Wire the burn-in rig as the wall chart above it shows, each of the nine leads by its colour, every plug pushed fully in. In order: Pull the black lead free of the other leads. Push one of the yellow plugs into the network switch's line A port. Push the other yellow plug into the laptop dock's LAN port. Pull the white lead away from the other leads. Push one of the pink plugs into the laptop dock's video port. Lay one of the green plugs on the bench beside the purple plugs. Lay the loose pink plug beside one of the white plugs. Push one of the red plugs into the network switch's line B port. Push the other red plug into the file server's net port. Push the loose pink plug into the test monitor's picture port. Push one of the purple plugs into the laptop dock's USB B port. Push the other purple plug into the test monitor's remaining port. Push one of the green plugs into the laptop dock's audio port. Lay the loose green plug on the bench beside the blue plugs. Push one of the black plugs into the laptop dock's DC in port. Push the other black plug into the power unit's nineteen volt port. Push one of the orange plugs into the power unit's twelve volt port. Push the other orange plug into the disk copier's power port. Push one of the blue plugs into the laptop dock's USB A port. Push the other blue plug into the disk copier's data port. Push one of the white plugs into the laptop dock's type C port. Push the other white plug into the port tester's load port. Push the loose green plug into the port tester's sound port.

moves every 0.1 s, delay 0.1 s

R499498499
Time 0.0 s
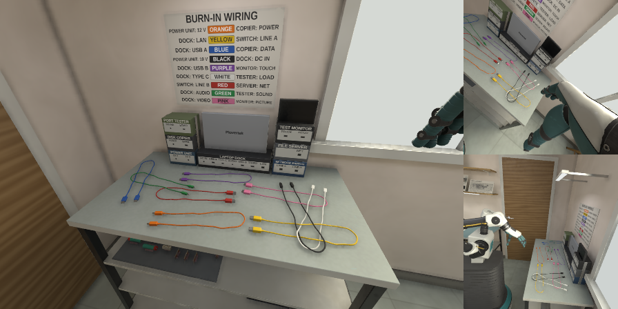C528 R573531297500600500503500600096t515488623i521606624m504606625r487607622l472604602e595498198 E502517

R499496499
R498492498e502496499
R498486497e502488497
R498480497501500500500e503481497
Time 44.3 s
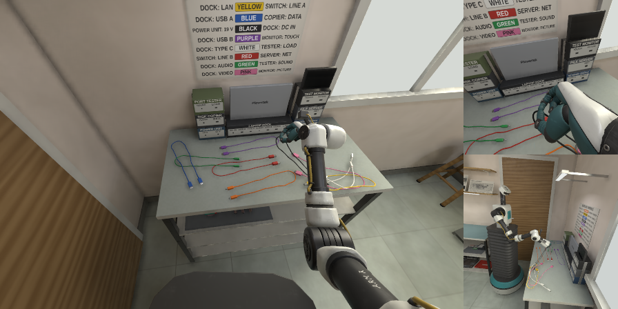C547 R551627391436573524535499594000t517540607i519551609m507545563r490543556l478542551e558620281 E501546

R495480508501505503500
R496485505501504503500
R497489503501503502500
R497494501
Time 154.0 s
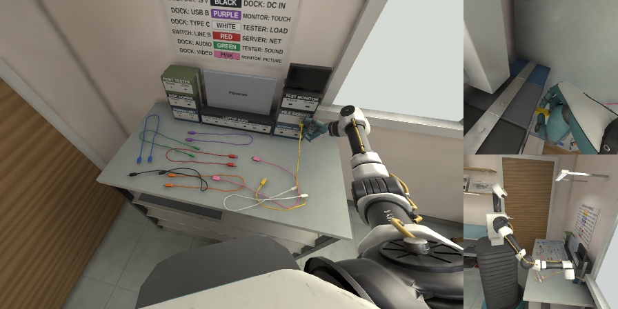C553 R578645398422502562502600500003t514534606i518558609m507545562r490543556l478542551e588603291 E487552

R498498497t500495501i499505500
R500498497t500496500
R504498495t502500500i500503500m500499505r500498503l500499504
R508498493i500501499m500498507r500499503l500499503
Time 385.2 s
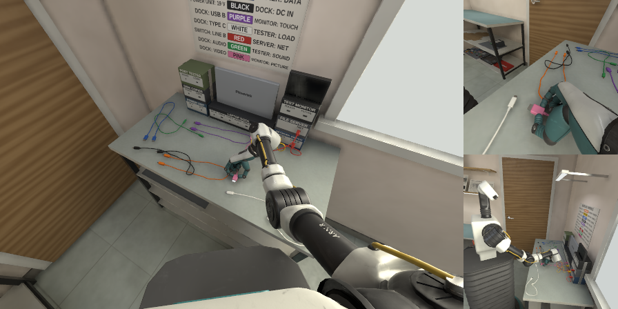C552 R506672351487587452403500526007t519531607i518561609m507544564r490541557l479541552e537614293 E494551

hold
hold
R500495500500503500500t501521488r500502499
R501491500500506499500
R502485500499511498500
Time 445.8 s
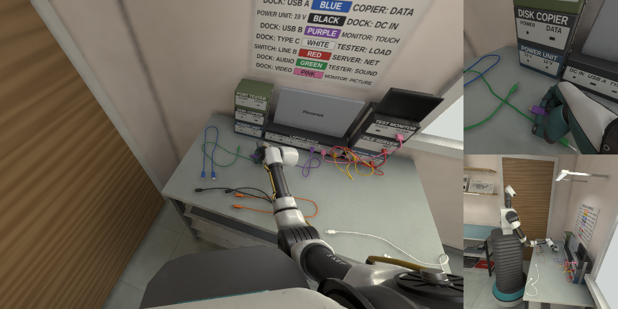C552 R529675381451587509518501598006t518531607i518560609m506543574r490540566l478539559e544628273 E494551

Rt501516492i503484490m500500497r500500497l501501498
Rt502522489i504480487m500500497l501501497
Rt502521488m500500497r500500497
Ri503479486m501500497r500500497l500500498
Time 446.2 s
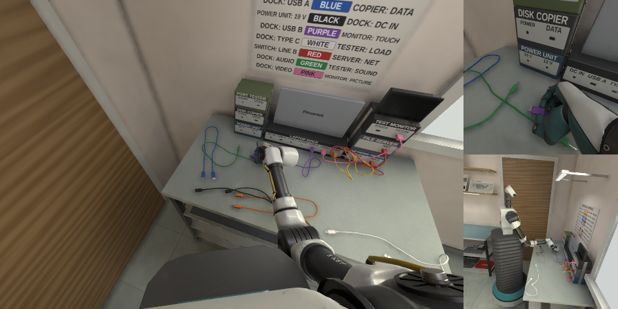C552 R529675381451587509518501598004t518532606i519559608m506543571r490540564l479540557e544628273 E494551

R499497499t503522487i504478485m501500497l500500498
R499494499m500500497r500500497l500500498
R499491499
R499490499m500500497r500500497l500501498
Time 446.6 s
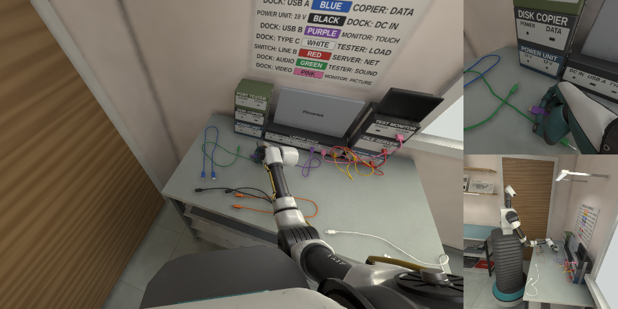C552 R529675381451587509518501598004t518532607i519559609m507543568r491540560l479540554e544628273 E494551

R499493499
hold
Rm500501498r499501499l500501498
hold
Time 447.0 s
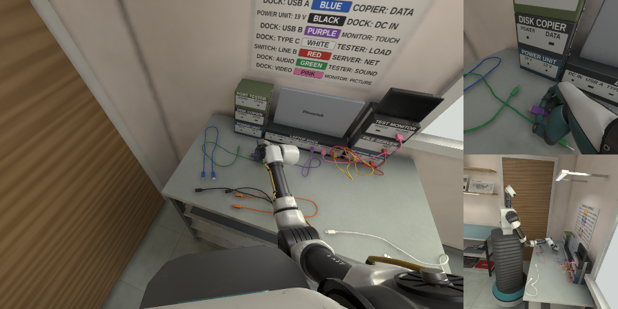C552 R529672381451587509518501598004t518532607i518559609m507544564r490541557l478541552e544628273 E494551

R500497499
R501492498500503500500m500501499r500501499
R504484497500506500500
R510475495500511500500
R517468492499515499500r500502499
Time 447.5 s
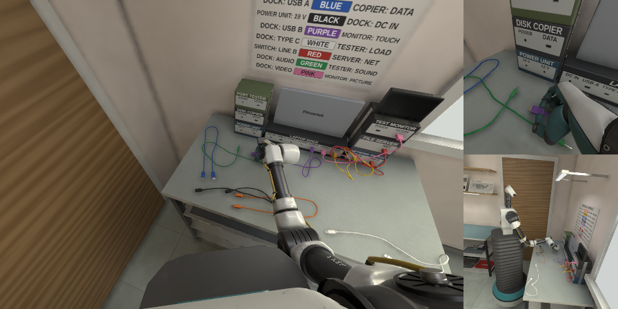C552 R530669381451587511522501597005t518532607i518559609m507545563r490542556l478542551e544629271 E494551

R528465489499518499500
R537465486499520499500
R543466484499521499500
R545469484499521499500
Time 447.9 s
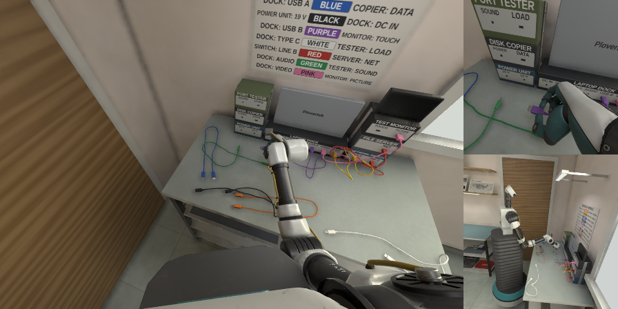C552 R542656377456587522546501589005t518532607i518559609m507545563r490543556l478542551e546631266 E494551

R547472484499520498500
R547474483499520498500
R548476483500520498500
R548477483500520498500
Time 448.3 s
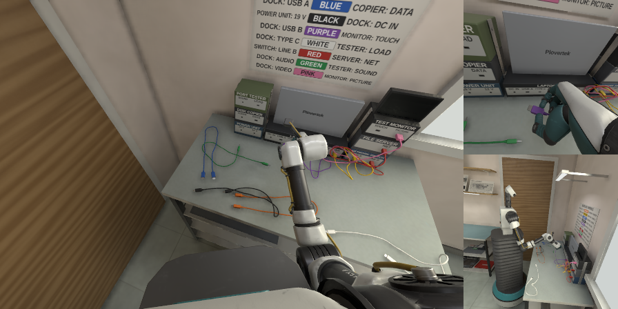C552 R562644371466588533571501571005t518532607i518559609m507545563r490543556l478542551e556631263 E494551

R549477484499520497500
R549478484499520497500
R549478485500520497500
R549479486500520497500
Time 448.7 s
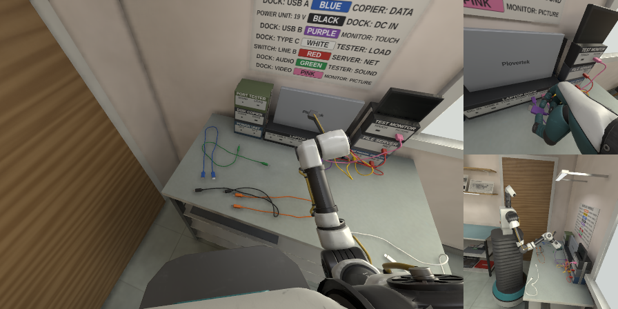C552 R583635365480589541588498547005t518532607i518559609m507545563r490543556l478542551e571628260 E494551

R550480487500521497500
R551481488500522498500
R551482490500522498500
R551484493501522498500
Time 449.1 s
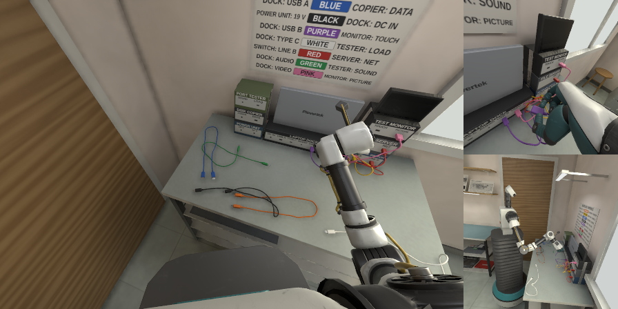C552 R606627359496589545598495518005t518532607i518559609m507545563r490543556l478542551e586621260 E494551

R550487500502522498500
R548491506502522499500
R539497510502520500500
R528502513503517500500
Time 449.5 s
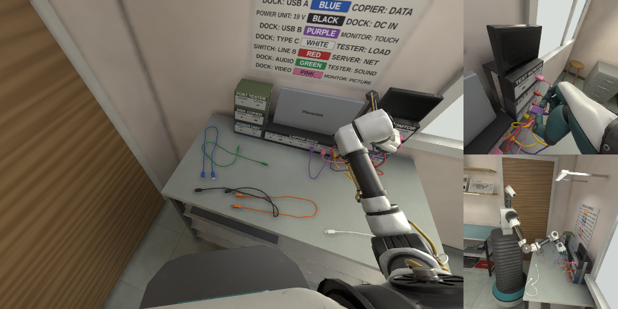C552 R628622359512588546599494486005t518532607i518559609m507545563r490543556l478542551e594614266 E494551

R516505512502512500500
R508505509501507500500
R503502504501504500500
hold
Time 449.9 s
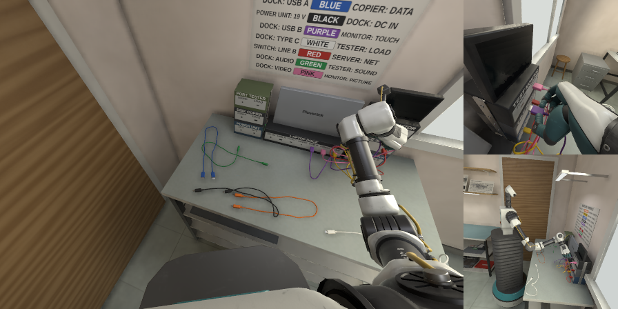C552 R637624364520587545595495468005t518532607i518559609m507545563r490543556l478542551e589612275 E494551

hold
R499499502501499499500
R499499505502499499500
R500499505
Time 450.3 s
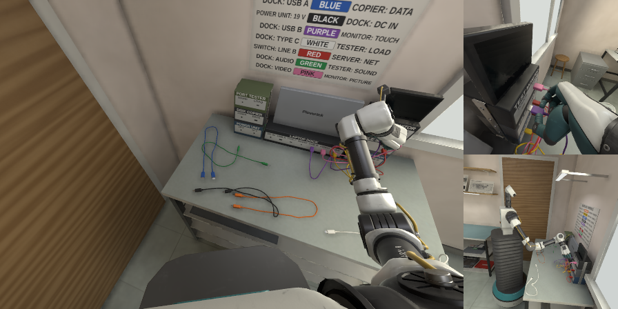C552 R638625365520587546594496467005t518532607i518559609m507545563r490543556l478542551e589612276 E494551

R501498505
R501497505
R500498504
R500498502
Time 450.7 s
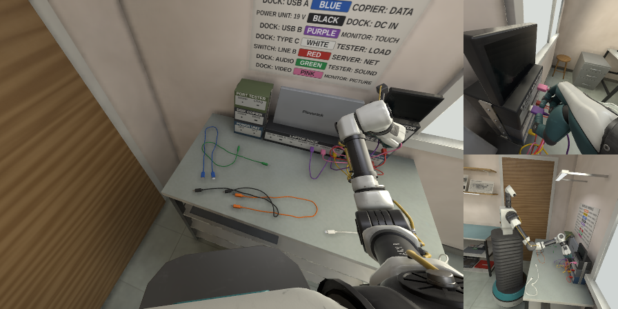C552 R638625367520586547594496467005t518532607i518559609m507545563r490543556l478542551e587611278 E494551

hold
hold
hold
R499497503
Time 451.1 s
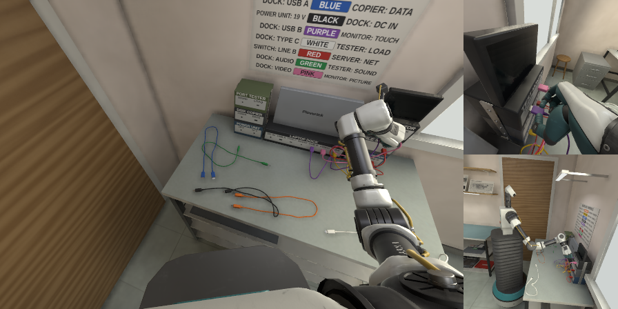C552 R639625368520586547594496467005t518532607i518559609m507545563r490543556l478542551e587611279 E494551

R500497505
R500497508
R500497510
R501497512
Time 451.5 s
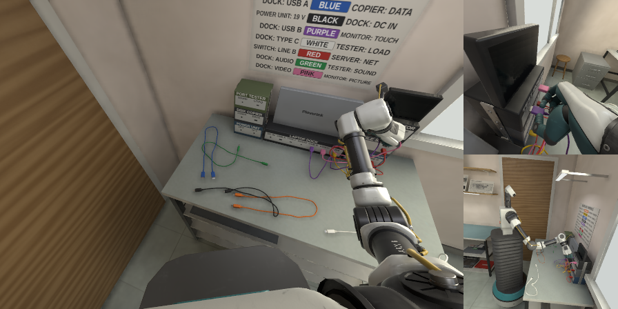C552 R639625369521586547594495467005t517533607i518560609m507545563r490543556l478542551e587611281 E494551

R501498512
R500499511
hold
R499498506
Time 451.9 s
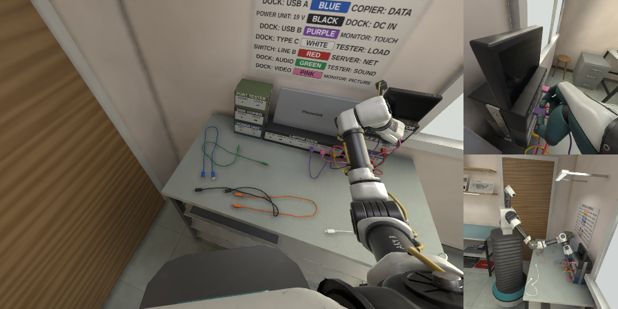C551 R640624372521586546594496466005t515533607i518560610m507545563r490543556l478542551e585610284 E494551

hold
hold
R498498502t503517491i503482489
R498498498t501506497i501493497
R498498498t499499500i499501500
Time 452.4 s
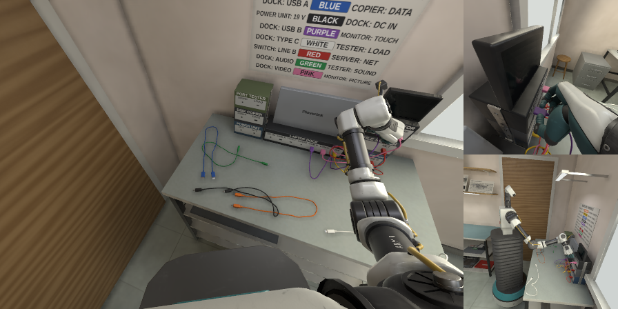C552 R640624371521586547594496466005t516533607i519560610m507545563r490543556l478542551e585610284 E494551

R498498498t499496501i499503500
R497497498t499494501i499505499
R498496497
R498492497t500500499i500503500
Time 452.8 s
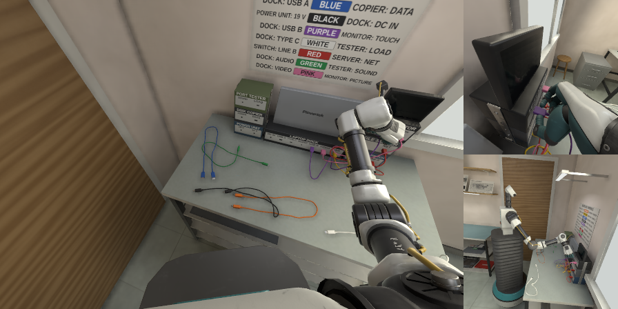C552 R639624370521586547594496467010t515529608i518563609m507545563r490543556l478542551e586610281 E494551

R498488496t501502499i500502500m500499505r500498504l500499504
R497482495t502502499i500501499m500499506l500499503
R495480492i500498498m500499511r500497509l501498508
R490484485501500498500t501502500i500498499m500500506r500499504l501499504
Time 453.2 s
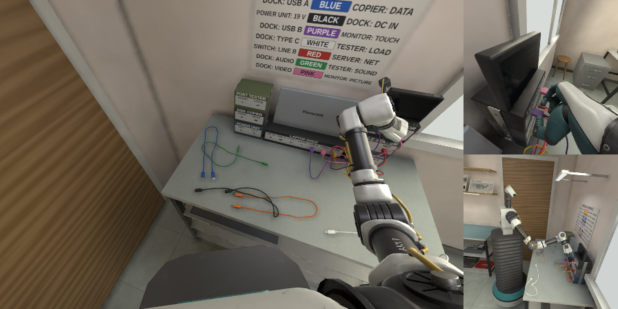C552 R639620369520586547594496467011t516529607i518566609m507544567r490542559l478541553e587609281 E494551

R484491477502500497500m500500505
R473500471504500496500r500500502l500500502
R464508470506499496500
R456519480508498496500
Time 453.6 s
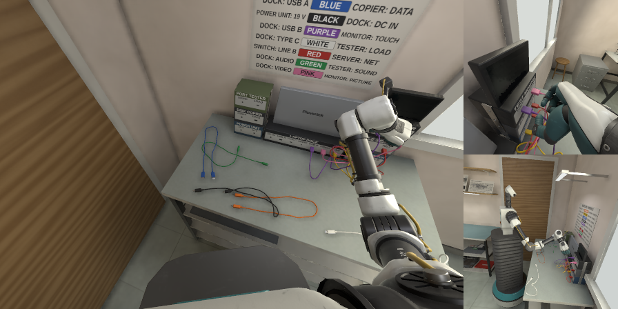C552 R632616361524583550594493467008t517531607i518564608m507544574r490540564l479539558e590613273 E494551

R456526494510497497500r500500501
R464529505511496500500
R475527508511496502500
R485521507509497503500
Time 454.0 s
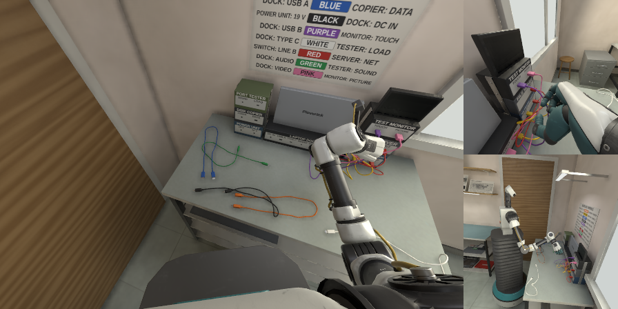C552 R616626357525575561595494470008t517531607i518564608m507544575r490540566l479539560e579625262 E494551

R492515504506498503500
R496507501
R497501500501499501500
hold
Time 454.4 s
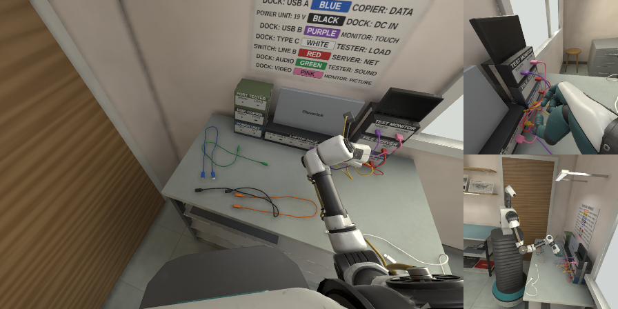C552 R611633360520570569596500472008t517531607i518564608m507544575r490540566l479539560e575627258 E494551

hold
hold
hold
B501503501
B503513505
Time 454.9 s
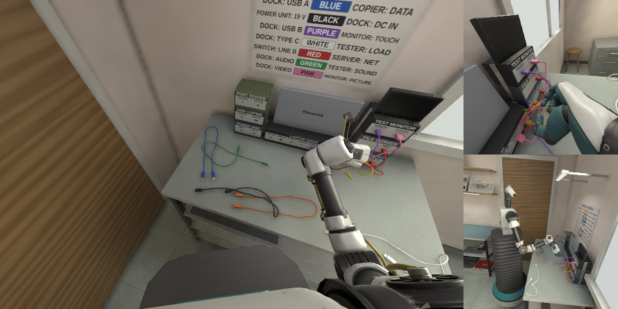C552 R611633360519570569596500473008t517531607i518564608m507544575r490540566l479539560e575627258 E494551

B507527511
B510540517
B513551521
B514557523
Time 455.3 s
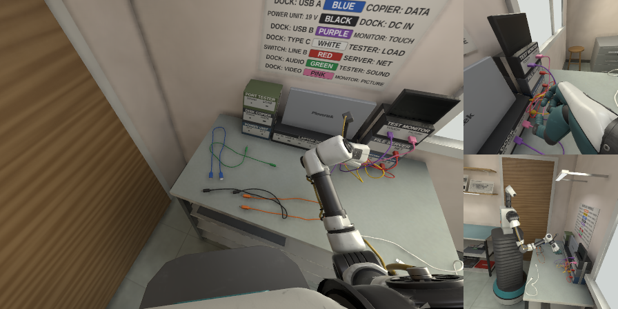C552 R609633360519570569596501473008t517531607i518564608m507544575r490540566l479539560e571628259 E494551

B515560525
B514558524
B512552522
B511544519
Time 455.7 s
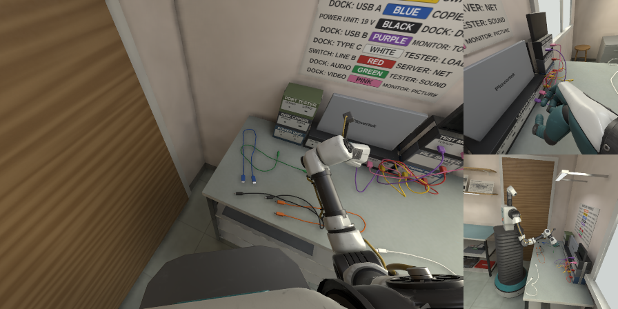C552 R611633360520570569596500473008t517531607i518564608m507544575r490540566l479539560e576627258 E494551

B508532514
B505519508
hold
hold
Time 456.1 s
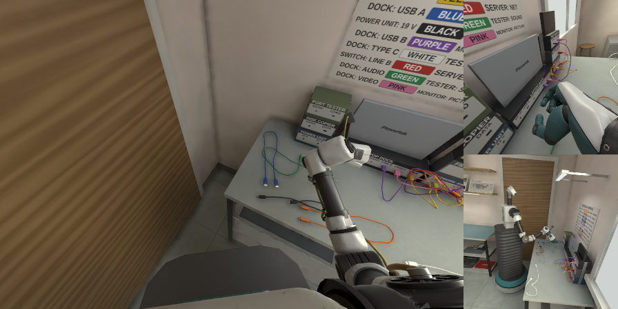C552 R613633360520570569596500473008t517531607i518564608m507544575r490540566l479539560e578627258 E494551

hold
hold
hold
hold
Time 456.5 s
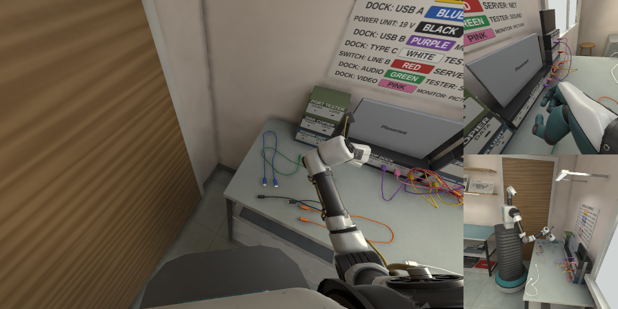C552 R611634360519570569596501473008t517531607i518564608m507544575r490540566l479539560e575627258 E494551

hold
hold
R501499499
hold
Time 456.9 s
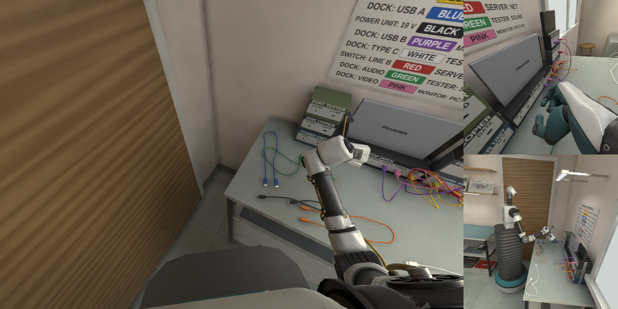C552 R611633360519570569596500473008t517531607i518564608m507544575r490540566l479539560e576627258 E494551

E499500
R498498500 E485499
E457498
E423496
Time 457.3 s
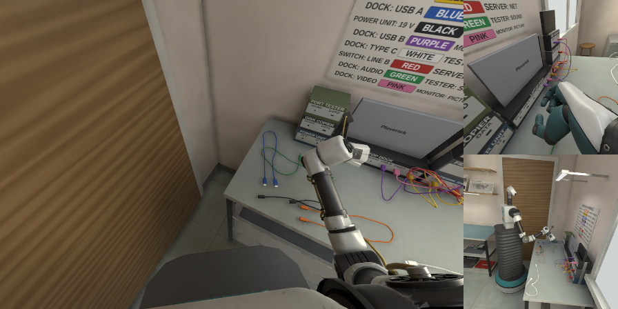C552 R609633361518570569597500474008t517531607i518564608m507544575r490540566l479539560e575627259 E493551

E392495
E373494
E369493
E382494
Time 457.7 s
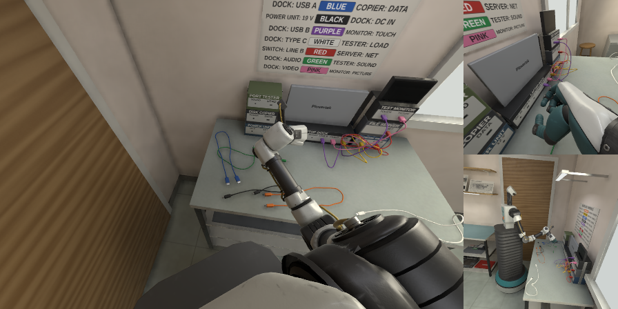C550 R551634392491570571599500513008t517531607i518564608m507544575r490540566l479539560e558628285 E471550

E409495
E445497
hold
hold
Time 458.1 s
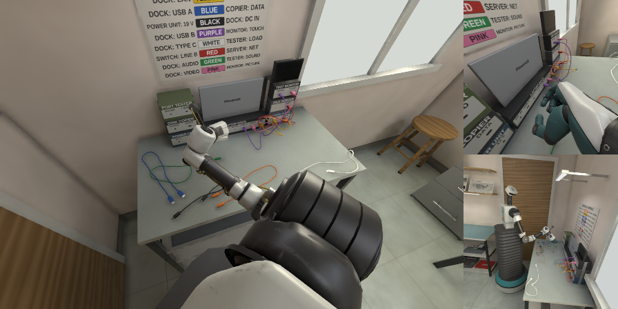C549 R478634397462570561585500553008t517531607i518564608m507544575r490540566l479539560e529628303 E446548

hold
hold
hold
hold
R495503496499500499500
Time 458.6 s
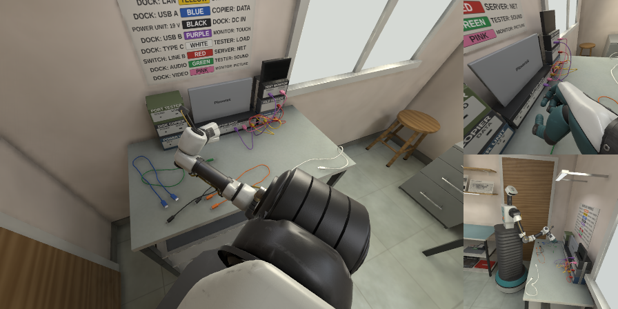C549 R472634397460570559583500556008t517531607i518564608m507544575r490540566l479539560e527628304 E444548

R489509493498501499500
R481517489496501498500
R474523485495501497500
R467531481494502496500
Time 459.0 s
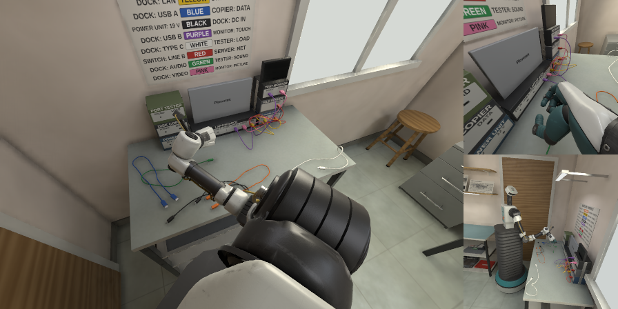C549 R467640393462573557584501555008t517531607i518564608m507544575r490540566l479539560e521630300 E444548

R462536478493502495500
R461538478492502494500
R463537481492501495500
R469533487493501496500
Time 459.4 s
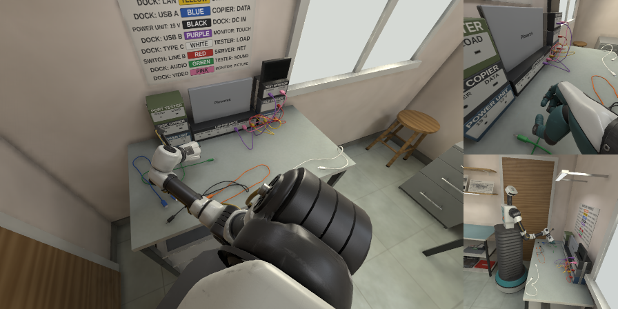C549 R452656385470581549585500552008t517531607i518564608m507544575r490540566l479539560e503630292 E444548

R477529493494501496500
R486521498496500497500
R492513501497500499500
R496505500
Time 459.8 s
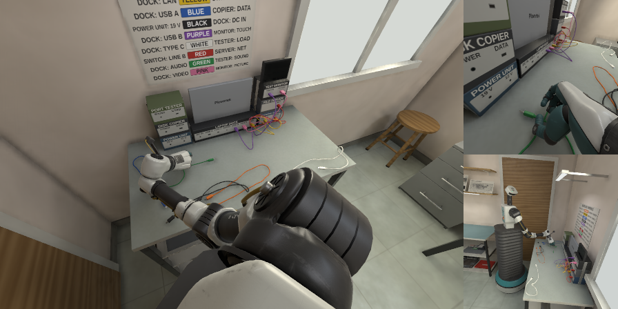C549 R443668383474586543586499552008t517531607i518564608m507544575r490540566l479539560e492626292 E444548

R499500499
hold
hold
R497504507500499499500
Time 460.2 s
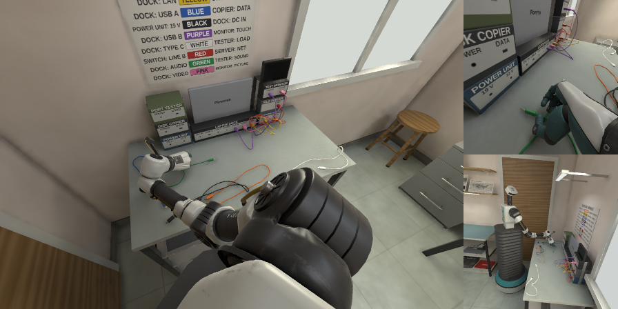C549 R442669383474587543586500551008t517531607i518564608m507544575r490540566l479539560e490626293 E444548

R494510514
R494512512
R497510505
R499507500
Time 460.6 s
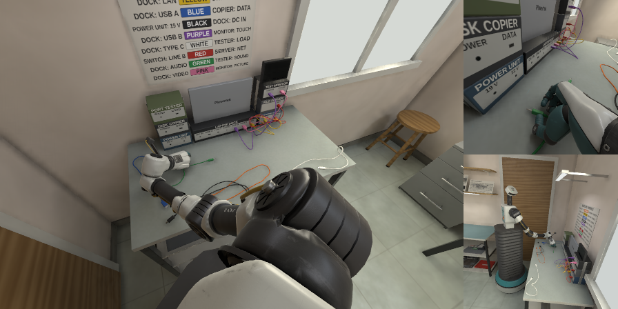C549 R440674387475587542585500552008t517531607i518564608m507544575r490540566l479539560e487622297 E444548

R500503499
R501501499
R501500499
hold
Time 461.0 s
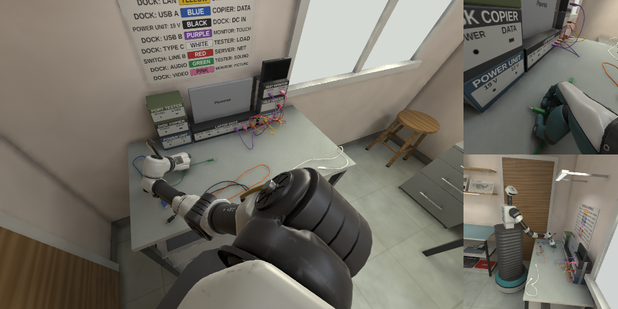C549 R440676387475587542585500552008t517531607i518564608m507544575r490540566l479539560e486622297 E444548

hold
Rt501505500i501495500
hold
Ri500495500
Ri500495500
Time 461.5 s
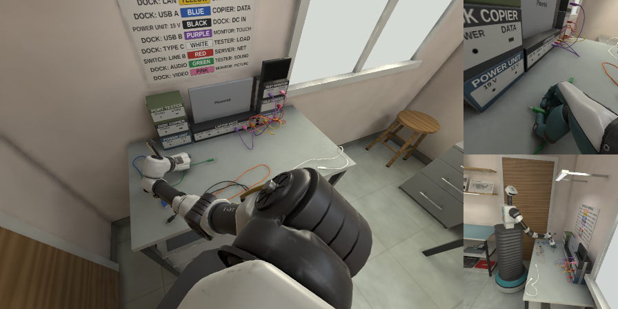C549 R440676387475587542585500552003t518534607i518560608m507544575r490540566l479539560e486622297 E444548

R500498499t500501498i501496498m500500499
Rt501510493i502488493m500500497r500500498l500500498
Rt502519487i504482488r500500497
Rt503520487i504482489m500500497l501500497
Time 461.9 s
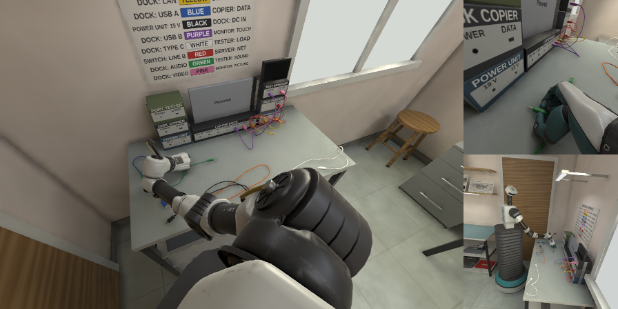C549 R440676387475587542585500552000t518535606i519556606m507544573r490540565l479539559e486622297 E444548

Rt503521487m500500497r500500497
Rt503521486m500500497r500500497l501501498
Rt502522485i504482488m500500497r500500497l501500498
R500496499m500500497r500500497l500500498
